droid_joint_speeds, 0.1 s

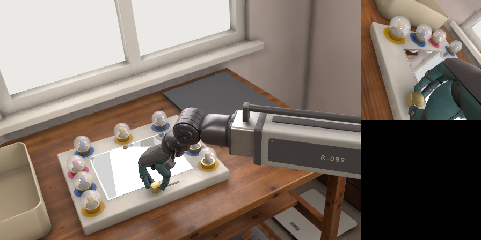R joints -20 91 36 -5 -54 9, 641 215 836, 0 0 -100, 98 21 0, 24, tips 15 29 122, 24 69 123, 6 66 123, -8 29 64, -17 31 56. Torso joints 526. Base. Camera 13 777 1566, 57 -62 -54, -77 -63 -10

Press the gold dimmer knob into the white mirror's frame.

[0.00, 0.04, 0.000, 0.00, -0.04, 0.00, 0.73, 0.005, -0.014, 0.011, 0.003, 0.016, 0.001, 0.000, 0.000, 0.000, 0.000, 0.000, 0.000, 0.000, 0.000, 0.000, 0.000, 0.000, 0.000, 0.00]
